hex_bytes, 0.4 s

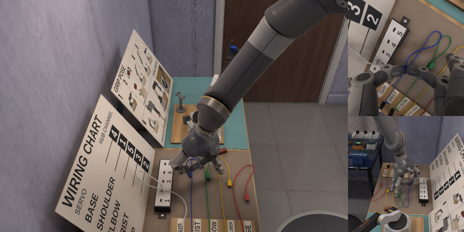R 8 818 659, -27 96 2, 87 24 42, 4, tips 0 -16 158, 30 100 174, 0 11 161, -30 105 172. Camera 888, -3 66 75, 100 5 0

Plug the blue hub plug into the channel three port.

8C97B27ED92CA665ABFFF8008197E88008008008007E57DD800800800
